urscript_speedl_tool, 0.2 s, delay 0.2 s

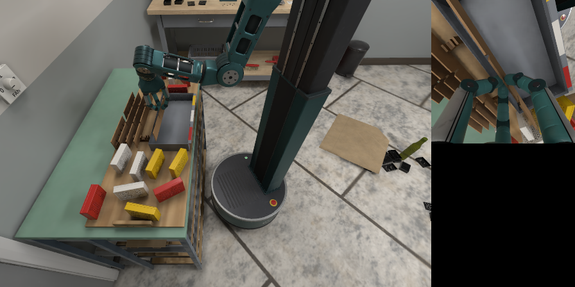R -237 547 630, 7 100 -3, 49 -6 -87, 1, tips 0 -7 151, 10 6 152, -6 4 150. Base. Camera 1505, -1 78 62, 100 1 0

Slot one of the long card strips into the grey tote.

speedl(in_tool([0.001, -0.007, 0.034, 0.00, 0.00, 0.00]), a=5)
rq_move(255)
set_thumb([0.000, 0.000, 0.000])
set_index([0.005, 0.005, 0.005])
set_middle([-0.005, 0.000, 0.001])
set_base([0.000, 0.000, 0.00])
